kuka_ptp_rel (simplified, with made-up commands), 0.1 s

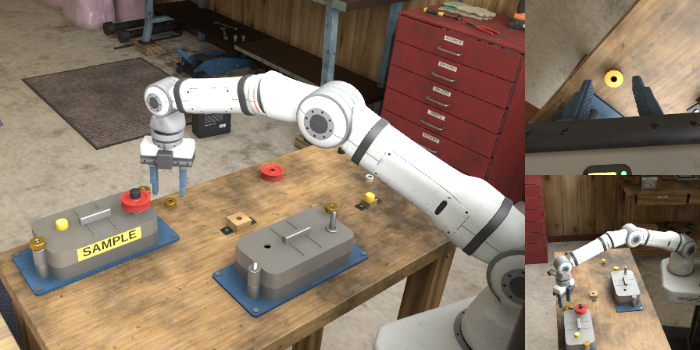R joints -34 62 45 0 74 61, 668 416 45, 0 0 -100, -44 -90 0, 49. Torso joints 491. Base. Camera -397 703 746, 77 -37 -51, -40 -91 6

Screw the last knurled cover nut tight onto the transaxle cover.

PTP_REL {A1 -0.02, A2 0.11, A3 0.77, A4 0.00, A5 -0.90, A6 0.02}
